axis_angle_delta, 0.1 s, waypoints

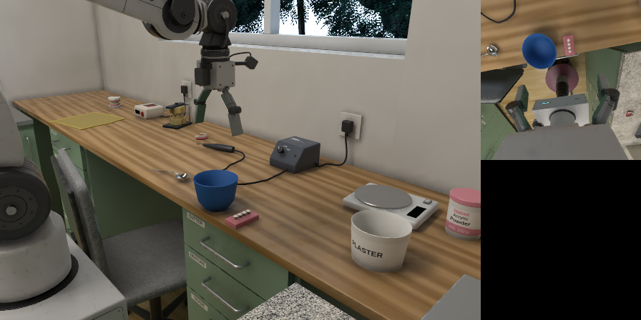R 461 -69 242, 0 0 -100, -2 -100 0, 126. Base. Camera -85 -771 485, 62 71 -34, 75 -66 0

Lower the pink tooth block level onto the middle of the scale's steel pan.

position: 0.4 -0.3 -0.7; rotation: 0.00 0.00 -1.00 5.2
base: 0.0 0.0 0.0
